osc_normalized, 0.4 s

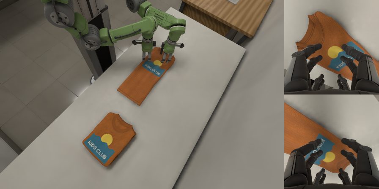R 321 70 873, 4 3 -100, -59 80 0, 52, tips 18 -34 146, 18 33 146, -18 34 147, -18 -34 147. L 423 144 872, -4 -3 -100, 59 -81 0, 51, tips 19 34 147, 18 -33 147, -18 -34 147, -18 34 147. Base. Camera 601 -448 1622, -16 34 -93, 80 60 8

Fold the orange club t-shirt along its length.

[0.001, -0.008, 0.000, 0.000, 0.000, 0.000, 0.18, 0.000, 0.000, 0.000, 0.000, 0.000, 0.000, 0.000, 0.000, 0.000, 0.000, 0.000, 0.000, 0.001, -0.008, 0.001, 0.000, 0.000, 0.000, 0.18, 0.000, 0.000, 0.000, 0.000, 0.000, 0.000, 0.000, 0.000, 0.000, 0.000, 0.000, 0.000, -0.008, 0.160, -0.167]
